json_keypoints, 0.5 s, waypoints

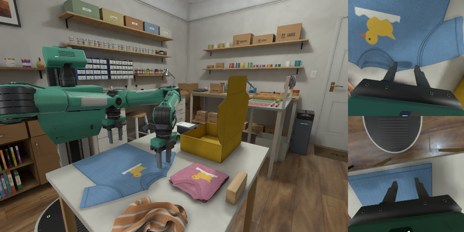R 333 137 63, 1 -1 -100, -18 98 -1, 46. L 651 213 34, -1 0 -100, -17 99 0, 46. Base. Camera 1152 -174 401, -72 64 -25, 66 75 0
{"right": {"points": [332.3, 138.0, 182.6, 339.3, 104.3, 63.0, 327.3, 169.2, 62.2]}, "left": {"points": [652.0, 213.5, 153.7, 645.3, 245.8, 33.7, 656.4, 180.7, 33.7]}, "base": [0.0, 0.0, 0.000]}

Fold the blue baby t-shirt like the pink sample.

{"right": {"points": [317.5, 154.2, 145.8, 323.7, 123.3, 26.0, 312.5, 184.4, 25.7]}, "left": {"points": [657.9, 211.3, 139.5, 651.5, 241.6, 19.5, 662.0, 180.4, 19.5]}, "base": [0.0, -0.1, 0.000]}
